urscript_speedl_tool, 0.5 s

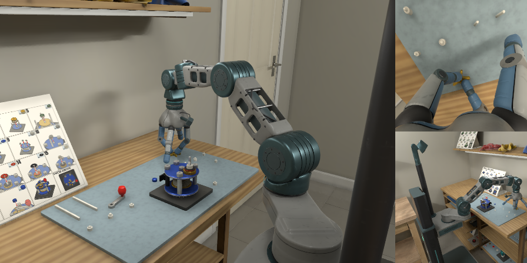R -74 476 1176, 0 100 0, -99 0 16, 5, tips 0 -10 157, 117 0 144, 0 14 157, -115 0 145. Base. Camera 507, 1 32 95, 100 -2 0

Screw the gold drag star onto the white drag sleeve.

speedl(in_tool([0.003, -0.001, -0.029, 0.00, 0.00, -0.02]), a=5)
rq_move(255)
set_thumb([0.000, 0.006, -0.004])
set_index([-0.018, 0.000, 0.013])
set_middle([0.000, -0.009, -0.006])
set_ring([0.005, 0.000, 0.004])
set_base([0.000, 0.000, 0.000])
